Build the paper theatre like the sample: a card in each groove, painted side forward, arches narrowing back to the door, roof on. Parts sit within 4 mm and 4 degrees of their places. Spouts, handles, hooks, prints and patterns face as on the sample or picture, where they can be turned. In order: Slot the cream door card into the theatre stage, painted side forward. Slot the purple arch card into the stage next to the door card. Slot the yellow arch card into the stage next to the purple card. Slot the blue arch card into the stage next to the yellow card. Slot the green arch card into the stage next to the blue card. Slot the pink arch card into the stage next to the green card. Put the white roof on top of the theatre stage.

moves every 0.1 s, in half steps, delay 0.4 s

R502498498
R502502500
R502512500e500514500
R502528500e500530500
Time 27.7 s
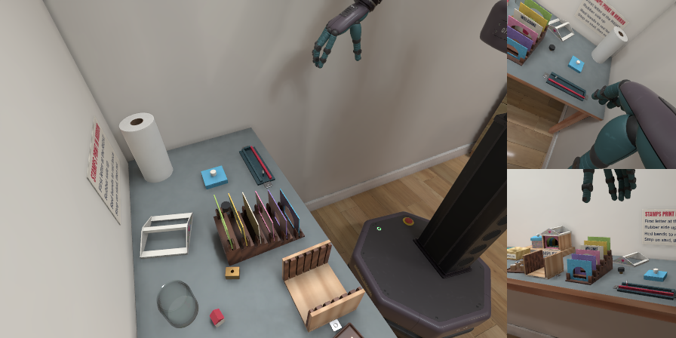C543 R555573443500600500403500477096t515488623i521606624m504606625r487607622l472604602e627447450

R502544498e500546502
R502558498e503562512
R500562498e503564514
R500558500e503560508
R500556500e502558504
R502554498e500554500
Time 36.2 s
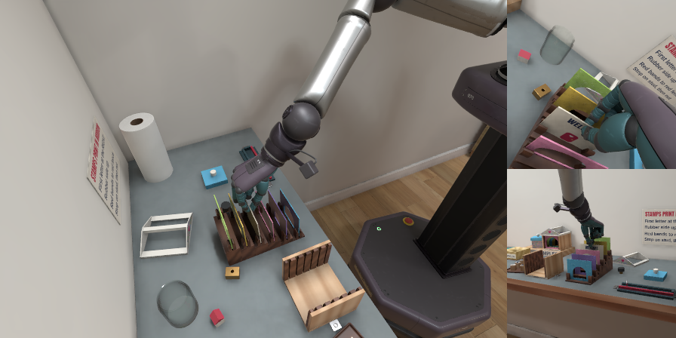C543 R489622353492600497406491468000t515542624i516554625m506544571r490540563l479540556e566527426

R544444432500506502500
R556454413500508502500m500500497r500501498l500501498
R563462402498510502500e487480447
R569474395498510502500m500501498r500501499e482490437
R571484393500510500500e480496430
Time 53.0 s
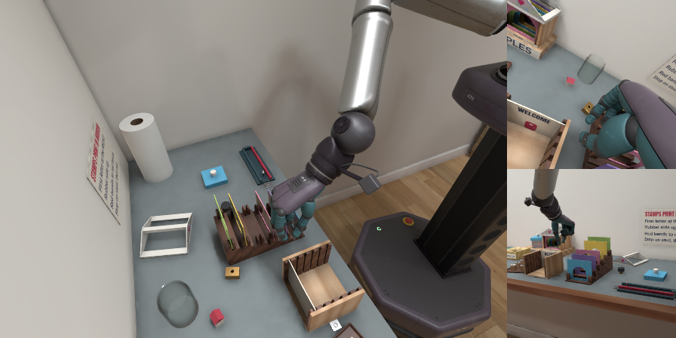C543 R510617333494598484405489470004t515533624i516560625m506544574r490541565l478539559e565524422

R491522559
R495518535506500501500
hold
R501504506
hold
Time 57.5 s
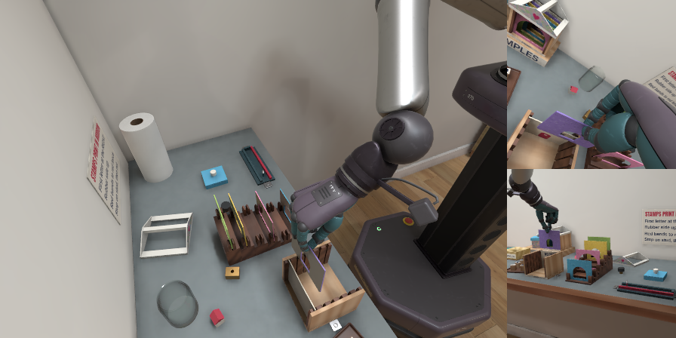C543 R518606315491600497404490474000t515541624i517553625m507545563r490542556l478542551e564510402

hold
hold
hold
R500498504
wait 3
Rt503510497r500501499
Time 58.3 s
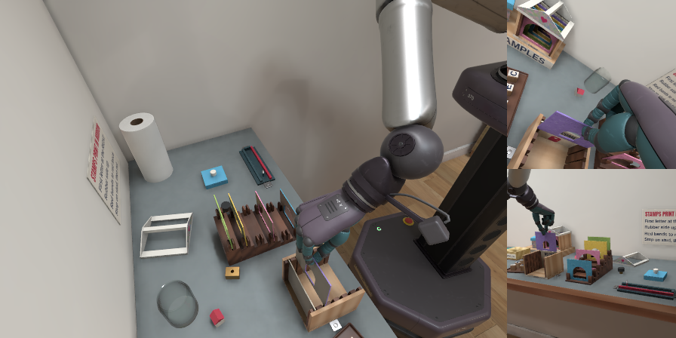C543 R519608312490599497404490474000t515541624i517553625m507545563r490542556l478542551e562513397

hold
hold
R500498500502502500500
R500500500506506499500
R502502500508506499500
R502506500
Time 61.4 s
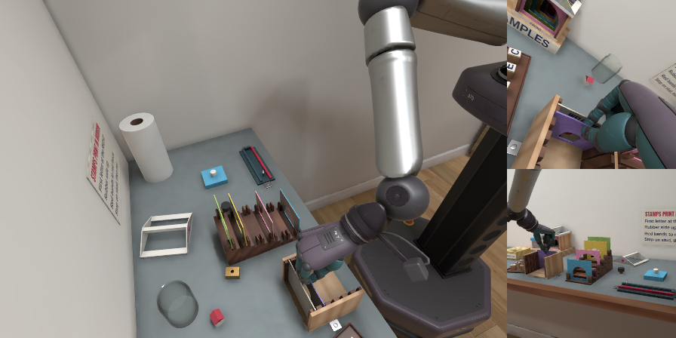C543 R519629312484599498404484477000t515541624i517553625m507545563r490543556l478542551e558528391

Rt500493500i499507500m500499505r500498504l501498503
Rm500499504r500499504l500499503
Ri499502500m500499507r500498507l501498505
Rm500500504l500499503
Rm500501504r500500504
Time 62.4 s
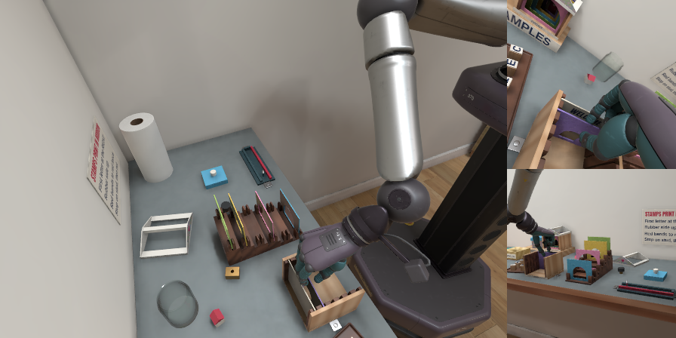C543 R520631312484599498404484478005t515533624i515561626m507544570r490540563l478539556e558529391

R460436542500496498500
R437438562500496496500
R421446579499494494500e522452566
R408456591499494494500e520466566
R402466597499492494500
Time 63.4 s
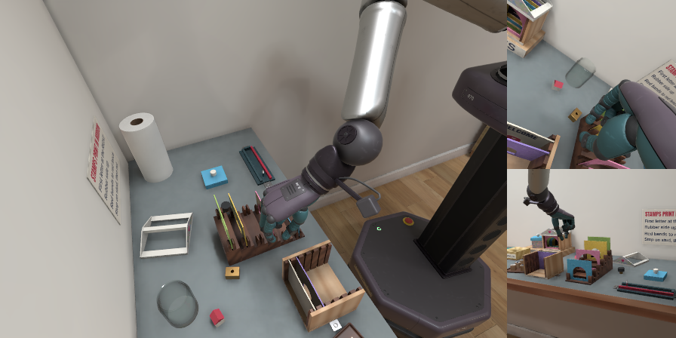C543 R504614327487599498404487474005t515533624i515561625m506544574r490540566l479539559e563514407

R456510544500496498500
R472512529
hold
hold
hold
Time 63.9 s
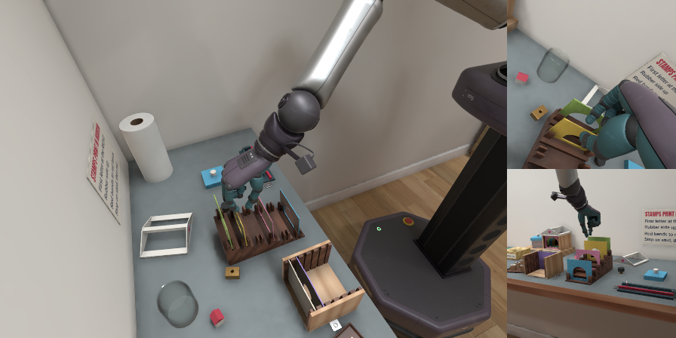C543 R485611345491600497405491470005t515533624i515561625m506544574r490540566l479539559e565513413

hold
hold
hold
hold
R504498498
hold
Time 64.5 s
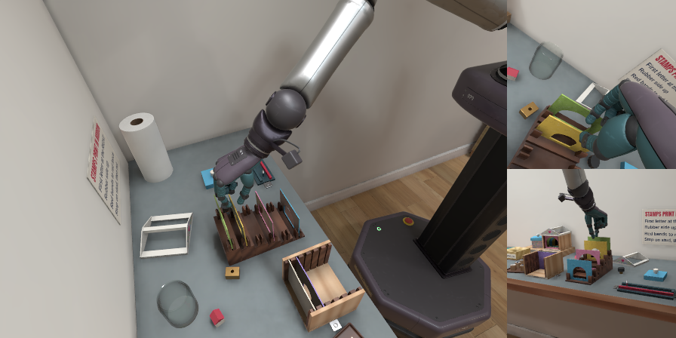C543 R480613350492600497406491468005t515533624i515561625m506544574r490540566l479539559e564515414

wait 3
R500512500
R500524500502498500500t500504500i501495500
R500532500
R502532500t500504500i501495500
R502526502t500504500i500495500
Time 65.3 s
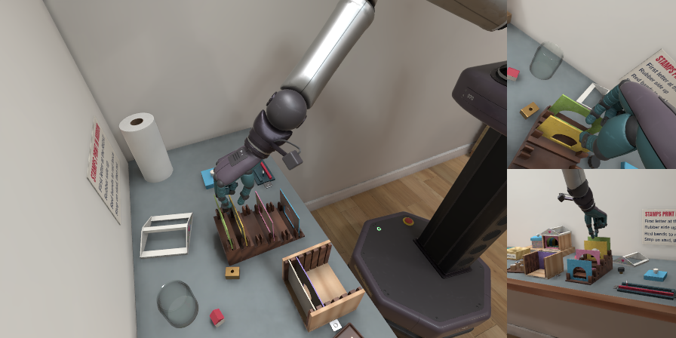C543 R480613350492600497406491468005t515533624i515561625m506544574r490540566l479539559e564515414

R502518502i500495500
R500510502t500503500
R502506502t500499500
Rt500504499i501494498m500500499r500500499
R502500502t501508497i502490496m500500497r500500497l500500497
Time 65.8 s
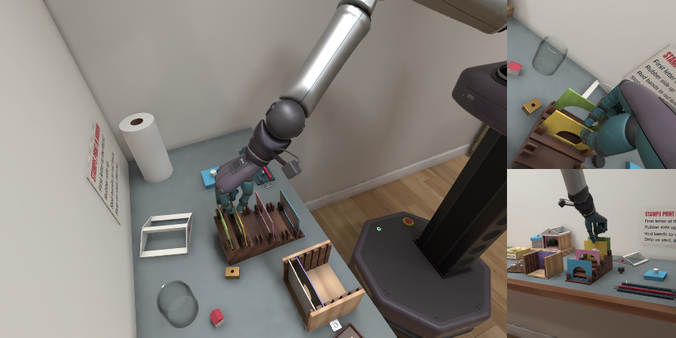C543 R480619350492600498406492467000t515537624i516555626m506544574r490540566l479539559e563519412

R502490500t501512496i502489496
R502476500t501511496m500500497r500500497l501500497
R504456500m500500497r500500497l501501498
R506440497i502489496m500500497l501501498
R517434488m500500497r500500497l500500498
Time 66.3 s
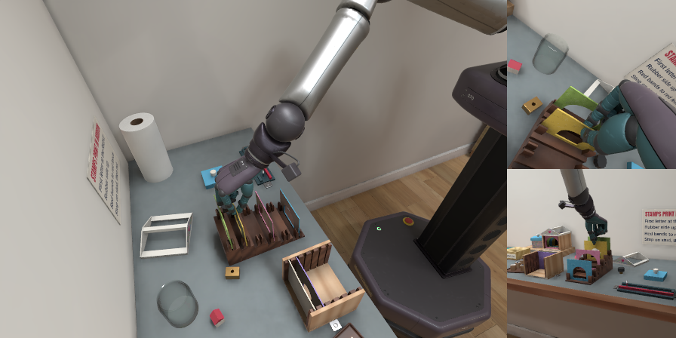C543 R480620350492600498406492467000t515539624i517551625m506544573r490540565l479539559e563520412

R532436475500502500500m500500497l500500498e516458501
R554444457500504500500m500500497r500501497l500500498
R573454439
R590464426500504500500m500500497r500501498l500501498
R599476419500506500500
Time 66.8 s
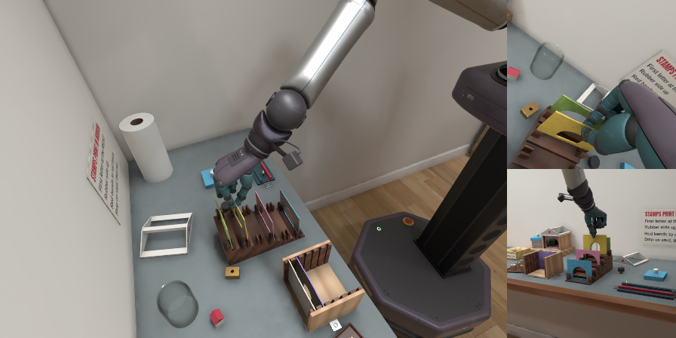C543 R481611349492600498406491468000t515540624i517551626m506544568r490540561l479540554e565514413

R605486414t502510497m500501498r500501498e504472459
R607494412500506500500e500484456
R603504414e494496452
R599510419500506502500e491504447
R586518430
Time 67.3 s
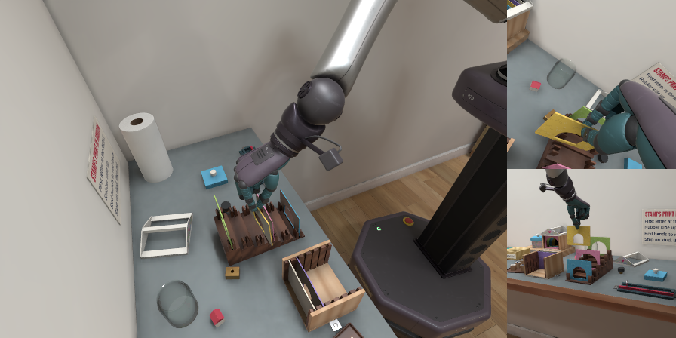C543 R495602337492600498405491470000t515540624i518551626m506544564r490541557l478541551e568503408

R573524441
R551526459500502500500
R534526475
R515518491
R508510497
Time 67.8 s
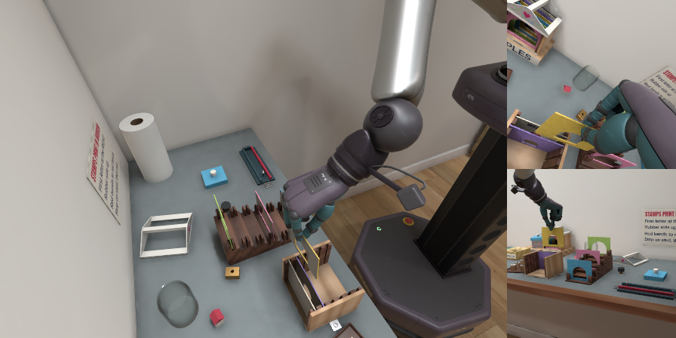C543 R516603319491600498404491474000t515540624i518551626m506545563r490542556l478541551e567502399

hold
hold
hold
hold
hold
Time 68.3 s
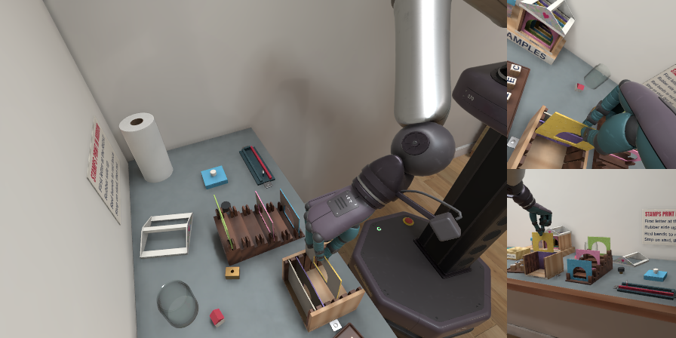C543 R523608313491600498404491475000t515540624i518551626m506545563r490542556l478541551e566505393

hold
R500498504
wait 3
R500500502499506506500t503510496r499501500l500501500
R500500502497510510500
R502502502497508510500
hold
R502502502
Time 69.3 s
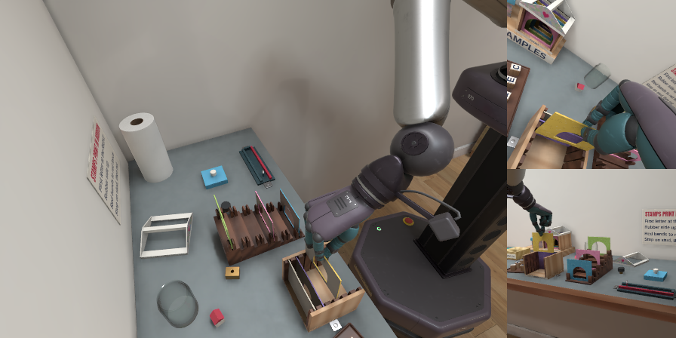C543 R523608314491600498404491475000t515540624i518551626m506545563r490542556l478541551e566505393

R502504502
R502506502
R502506502
R500510502
R500514502
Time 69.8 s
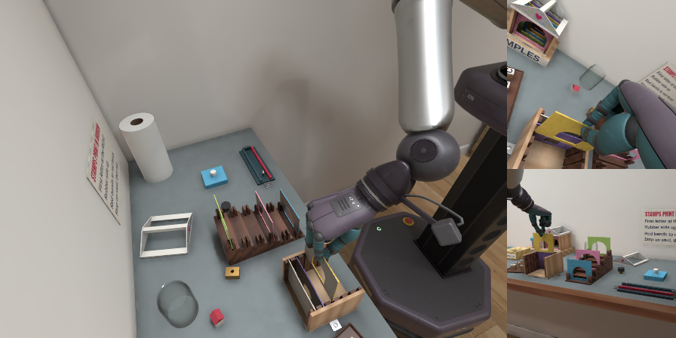C543 R522609314486599498403485479000t516539624i518551626m506545563r489543556l478542551e565506392

R502522502
R502530502
R502542502e484540495
R500554502500502502500
R502564504
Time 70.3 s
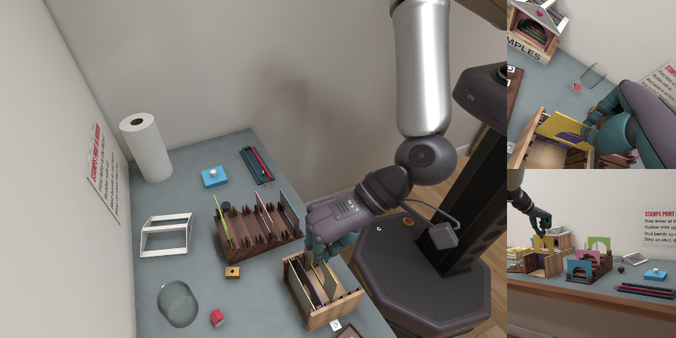C543 R522611314486599498403485479000t516539624i518551626m506545563r489543556l478542551e564507391

R502566502498500502500
R502558502498500502500
R502548502
R500536502500500502500
R502526502t502508498i500492497
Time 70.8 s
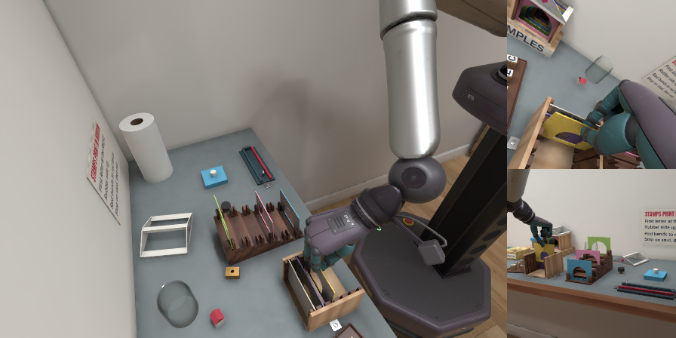C543 R522622314485599498403485480000t516539624i518551626m506545563r489543556l478542551e561515390

R507512505t501503499i500497499
R513502507t500499500i500501500
Rt500497500i500503500
Rt500495500i500505500
Rt500493500i499510499m500499505r500499502l501498503
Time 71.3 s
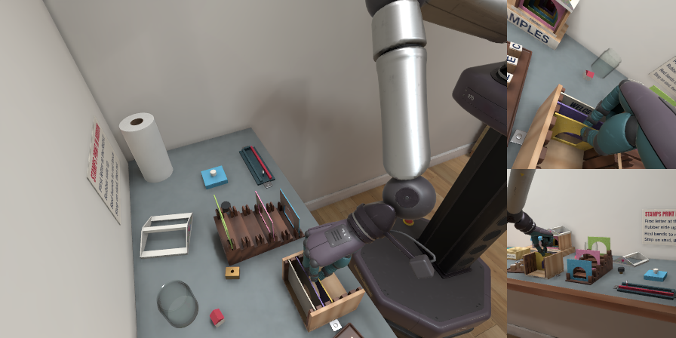C543 R522631314484599497403484480000t516539624i517551626m506545563r489543556l478542551e559523387

Rt500496500i499508499m500499504r500498506l500499503
Rt500499500i499504500m500499507r500499504l500499504
Rm500500504
Rm500501504r500500502l501498504
R502490502t499500500m500500502
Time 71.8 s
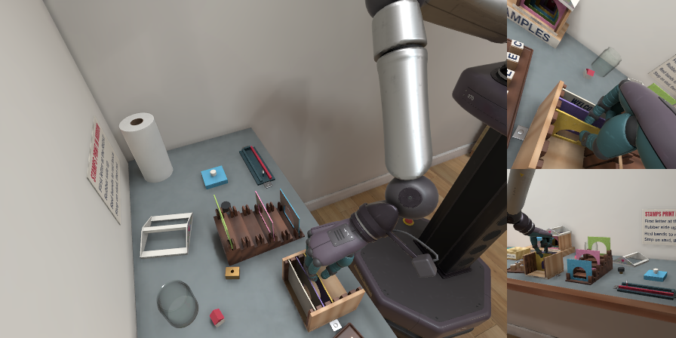C543 R524631314484599498403484480004t516533624i517559625m506544566r490542558l478541553e559523388

R502480502m500500502r500500502l501499503e501494510
R500470504m500500502r500500502e503484514
R499466512m500500502r500500502e506476518
R495466529500498500500r500500502l500500501
R492470549500496498500
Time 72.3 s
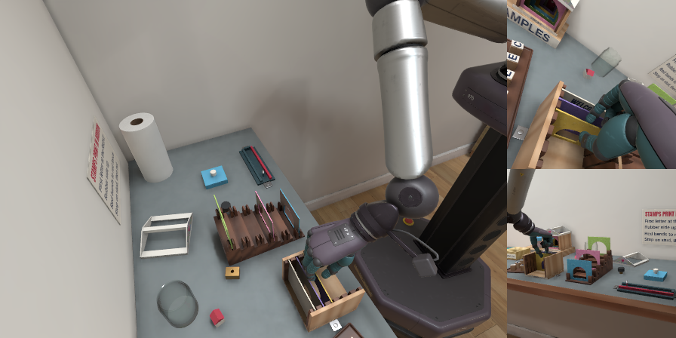C543 R524630314484599497403484480005t515533624i516561625m506544572r490541563l478539558e559522388

R485476574500494498500r500499501
R479482598500494496500e520464585
R474486617500492496500e525468596
R473490627501492494500e531468602
R474492631501490494500
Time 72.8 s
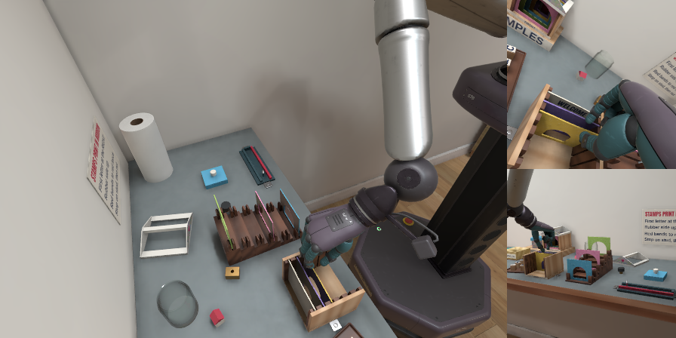C543 R523624319484599497404484479005t515533624i516561625m506544574r490541565l478539560e561517392

R474496629501490494500
R477502619499492494500
R479506602500492496500e530492568
R485510578500494496500e521502552
R489514557
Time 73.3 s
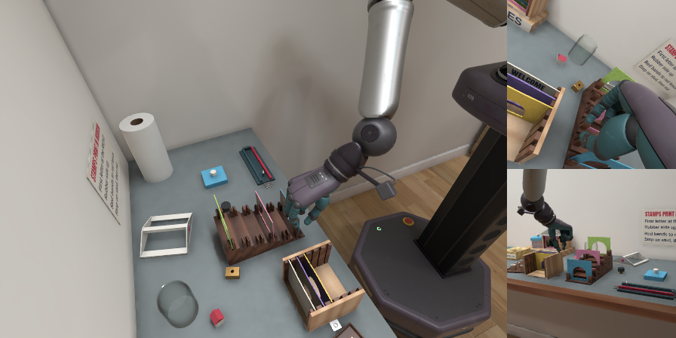C543 R517622344488599497405488473005t515533624i516561625m506544574r490540566l478539560e566510411

R495514535
hold
hold
hold
hold
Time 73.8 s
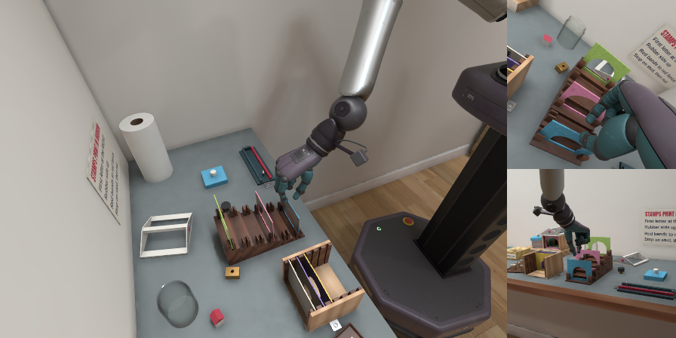C543 R514624362491600496406491468005t515533624i516561625m506544574r490540566l478539560e572508425

hold
hold
R502498498
hold
R502498498
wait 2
R502512500502500500500
R500526500502498500500t500504500i500495500
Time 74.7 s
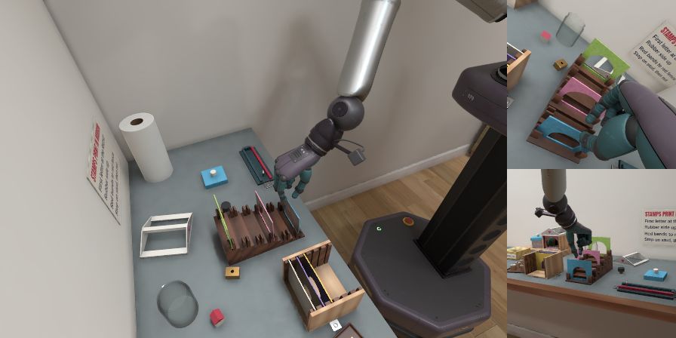C543 R513625363491600497406491468005t515533624i516561625m506544574r490540566l478539560e572509426

R500534500
R502532502i500495500
R502524502t500503500i500495500
R502518502t500503501i501495500
R502512500i501495500
R502508500t500504500
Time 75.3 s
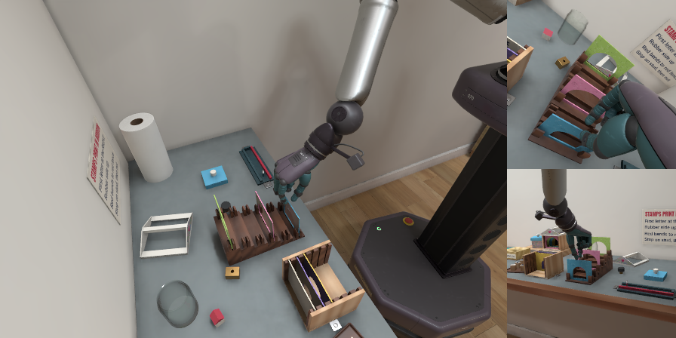C543 R513628363492600497406491468001t515535624i516558626m506544574r490540566l478539560e571512426

Rt500503499i500496499
R502498500t501507497i501493497m500500499r500500498l501500498
R502488500t502512495i502489495m500500497r500500497
R502476500l501501497
R502454500i502489496m500500497r500500497e513458493
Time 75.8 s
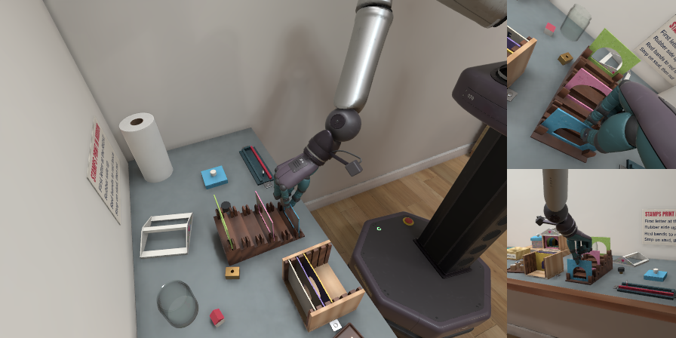C543 R513632363492600497406491467000t515538625i517552626m506544574r490540566l478539560e569515427

R502438500m500500497r500500497l501500497e521440486
R505418491m500500497l500500498e528420473
R508406477500502500500m500500497r500500497l500500498e532408459
R514404457e531408443
R520412434500504500500m500500497r500501497l500501498e526418429
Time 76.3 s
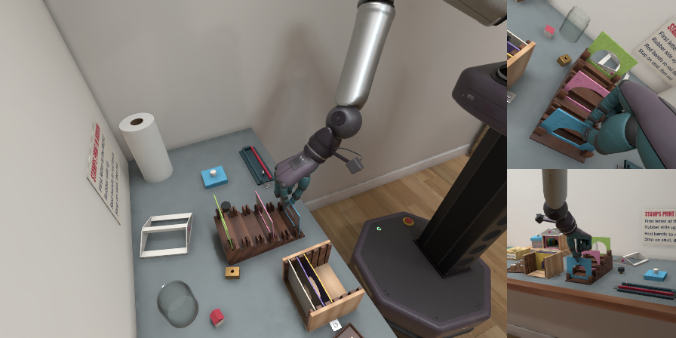C543 R513630363492600497406491467000t515540624i517552625m506544571r490540563l479540557e570512426

R528428411500504500500
R535446394500506500500m500500497l500501498
R538464382500506500500
R539480378500506502500m500501498r500501499l500501499e486496415
R537492380500506502500e477514420
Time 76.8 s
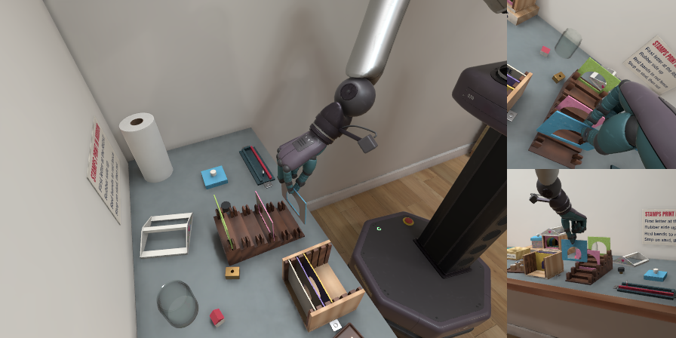C543 R515611357491600497405491469000t515540624i517552626m506544566r490540559l479540553e576495418

R536504386500506502500
R531512401498506502500r500501499
R529520417
R521522442
R515520463500502500500
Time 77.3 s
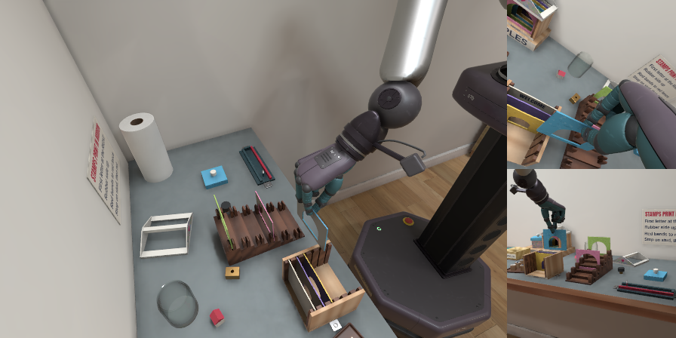C543 R522603333491600498404490473000t515540624i517552626m506545563r490542557l478542551e576489399

R508514481
R505506491
hold
hold
hold
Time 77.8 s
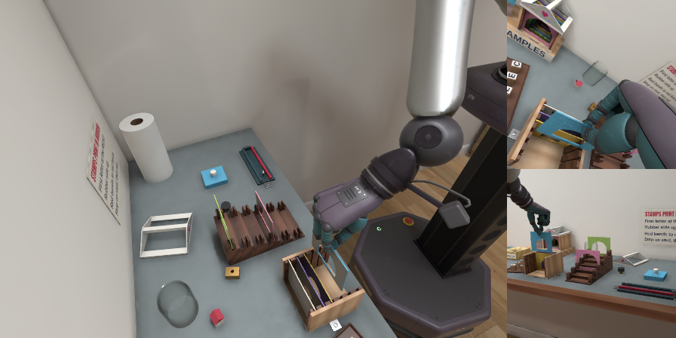C543 R527607316490599498404490475000t515540624i517552626m506545563r490542556l478542551e571495387

hold
hold
R500498504
hold
hold
R500498504
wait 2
R502500502498502504500
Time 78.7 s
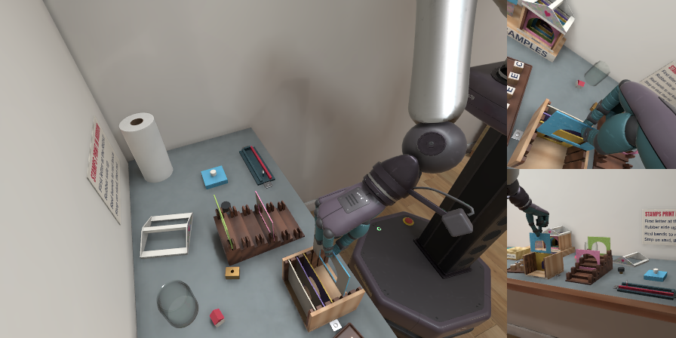C543 R527608315490599498404490476000t515540624i517552626m506545563r490542556l478542551e571496386

R502502502499502508500
R504506502t503510497r500501500
R502506502
R502508502
R502510502
R502512502
R502516502
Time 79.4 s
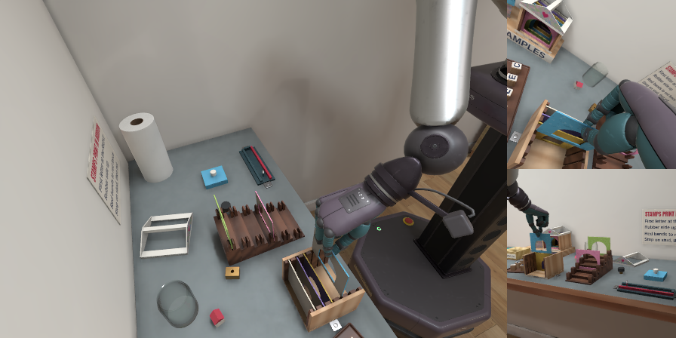C543 R527609315487599498404487477000t515540624i517552626m506545563r490543556l478542551e570496385

R500520502
R500528502e484530499
R502542502500500502500
R502554504
R502564502498500504500
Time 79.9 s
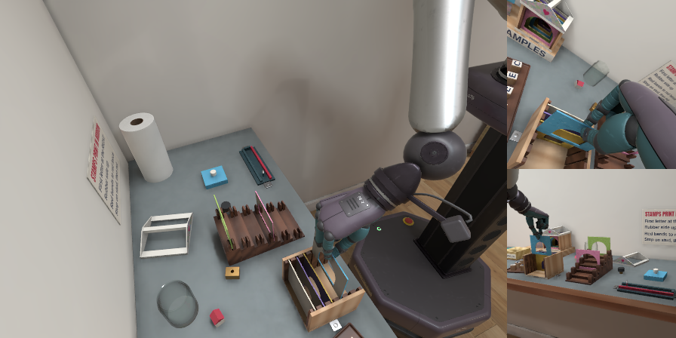C543 R527611315487599498404486477000t516539624i517551625m506545563r490543556l478542551e569498385

R502566502
R502560504498500504500
R502548502
R502536502498500502500
R502526502t502508497i501492497e490530501
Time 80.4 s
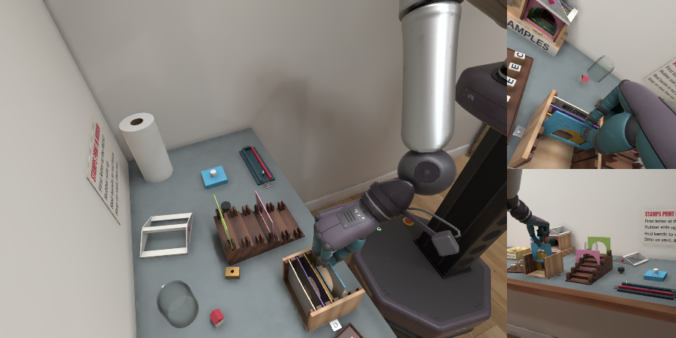C543 R527620315486599498404485477000t516539624i517551625m506545563r490543556l478542551e565506383

R507512505t500503499i500497499
R511502507t500499500i500501500
Rt500497500i500503500
R507498505t500495500i500505500
Rt500493500i499509500m500499505r500498503l501498502
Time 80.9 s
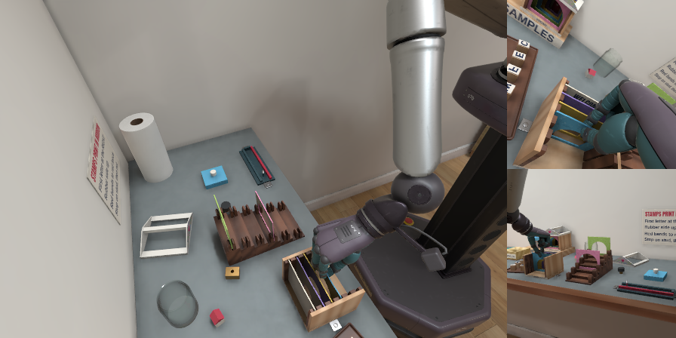C543 R527631315484599497404484477000t516539624i517551625m506545563r490543556l478542551e562515382

Rt500496500m500499504r500497504l500499503
Rt500499500i499504500m500499507r500498506l501498506
Rm500500504
Rm500501504l500500503
R500490502m500500502r500500502l500500502
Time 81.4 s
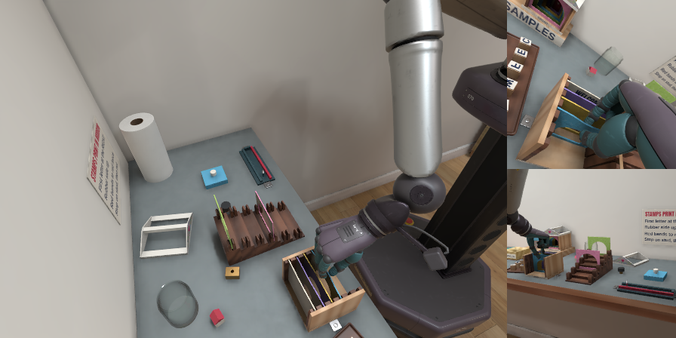C543 R528631316484599497404483477002t515534624i517557626m506545564r490543557l478541552e561516382

R500480502m500500502r500500502l500500502
R498464502m500500502r500500502
R495450507m500500502r500500502
R475438516500498500500
R452436528500498498500m500499501e521446536
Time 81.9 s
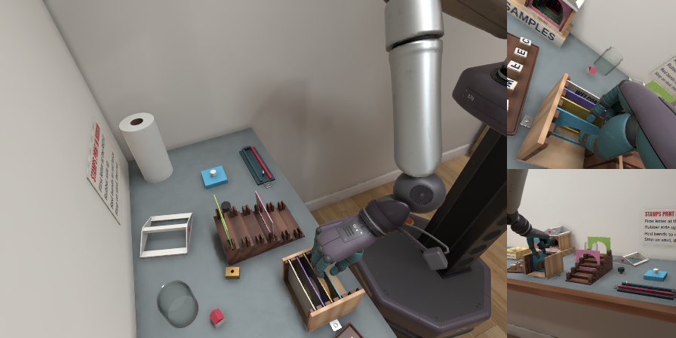C543 R528631316484599497404483477005t515533624i516561626m506544571r490540563l478540558e561516383

R426438543500496498500e520452544
R406444553500496496500m500500501e518458547
R393450562502494496500e518466541
R383458565502494496500e513476531
R382466567502494496500
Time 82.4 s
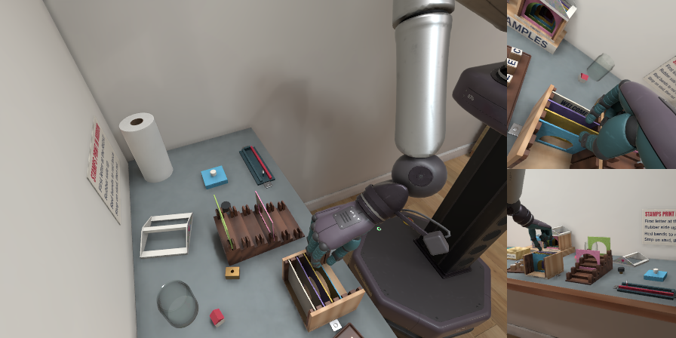C543 R525621318484599497404484476005t515533624i516561626m506544574r490540566l478539559e565507386

R380470567500494496500
R384478567500496496500e501498484
R387482562500496496500e491516495
R397486556500496498500e480540526
R408492550500494498500
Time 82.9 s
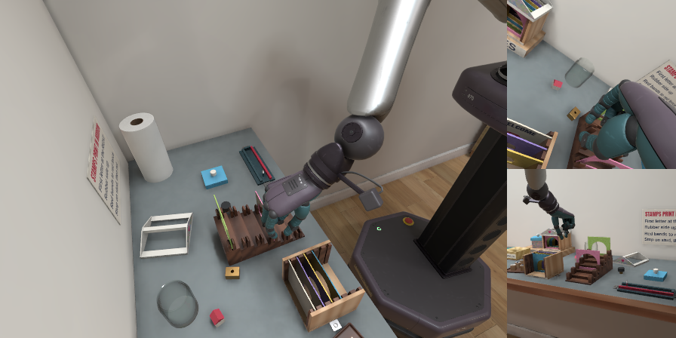C543 R503612330487599497405487472005t515533624i516561626m506544574r490540566l478539559e568500393

R426498543
R445506533
R466508521500498500500
hold
hold
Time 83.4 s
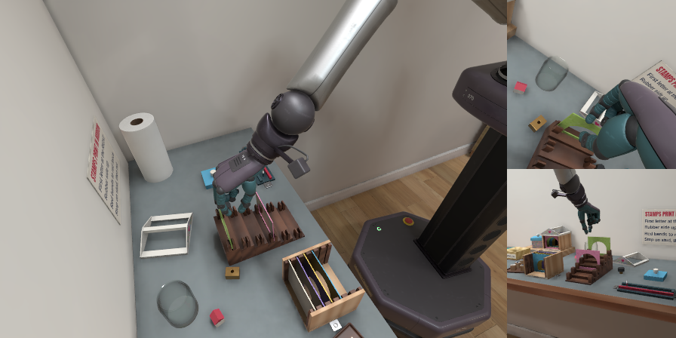C543 R480609342491600497405490470005t515533624i516561626m506544574r490540566l478539559e566504396

hold
hold
hold
hold
hold
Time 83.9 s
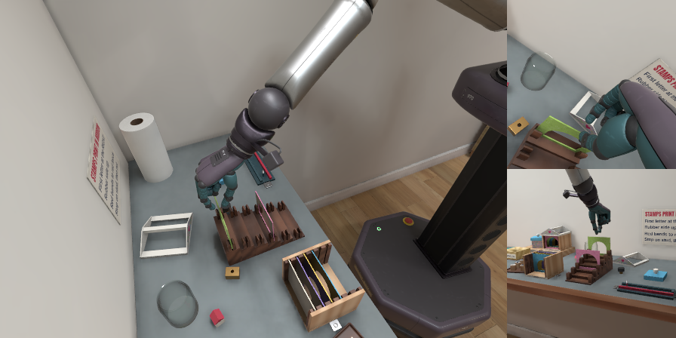C543 R472610347491600497406491468005t515533624i516561626m506544574r490540566l478539559e563513402

hold
R504500500
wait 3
R502510502
R500522504502500498500t500504500i500495500
R500530504
R502530502t499504500i500494500
R502524502t500504500i501494500
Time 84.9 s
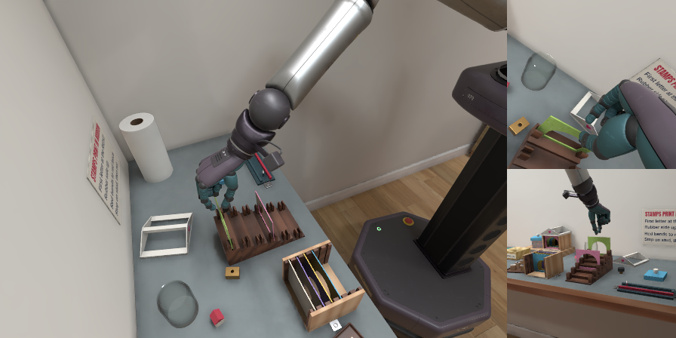C543 R472610347491600497406491468005t515533624i516561626m506544574r490540566l478539559e563512402

R502518502t500504500i501494500
R502510502t500504500
R502508500t500501500
Rt501505498i501494498m500500499r500500499l500500499
R502502500t501510496i501490496m500500497r500500497l501500497
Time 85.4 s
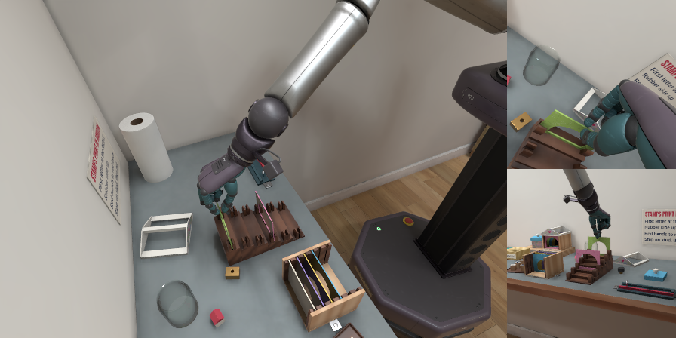C543 R472616347492600498406492468000t515538624i516555626m506544574r490540566l478539559e562516401

R504490502t501512495i501490496
R504478502t501513495m500500497r500500497l501501497
R504458500t501512496i501493497m500500497r500500497l501500498
R506444499m500500497l500500498
R518440494m500500497r500500497l500500498
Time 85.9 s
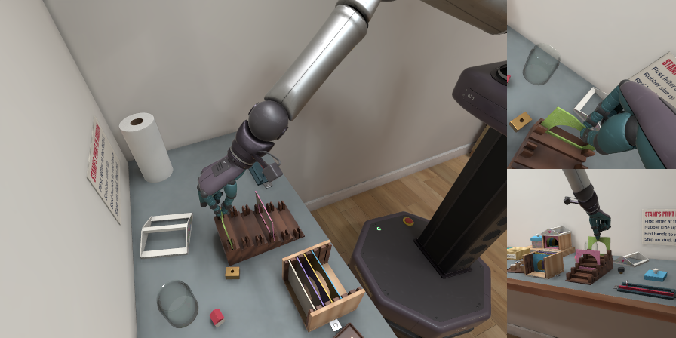C543 R472616347492600498406492468000t515538624i517550625m506544573r490540565l479539558e561517401

R535444487
R558452471498502502500t502513496m500500497r500501497l500501498e531424467
R581462461e539410442
R602474449500504502500m500500497l500501498e547404421
R616484445500506500500m500500497r499501499
